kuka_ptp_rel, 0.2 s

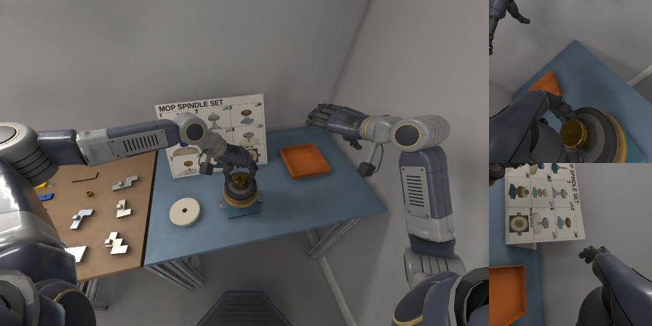R joints 57 49 -45 106 56 -75 -50, 561 -277 260, 59 -20 -78, 54 82 20, 96, tips 15 -36 106, 21 130 107, 4 130 108, -13 131 104, -31 125 83. L joints 34 92 -99 92 109 -48 -29, 465 15 157, 0 0 -100, -18 98 0, 45, tips 15 -17 125, 24 -76 126, 7 -77 125, -10 -40 66, -21 -39 60. Torso joints 628. Base. Head 0 49. Camera 112 0 637, 66 0 -75, 0 -100 0

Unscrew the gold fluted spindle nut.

R: PTP_REL {A1 0.11, A2 -0.34, A3 -0.16, A4 0.04, A5 -0.15, A6 0.17, A7 -0.21}
L: PTP_REL {A1 -4.04, A2 -4.53, A3 4.67, A4 -9.46, A5 6.96, A6 -13.60, A7 -23.17}
L: GRIP(44.6)
SET_torso({t1 2.0})
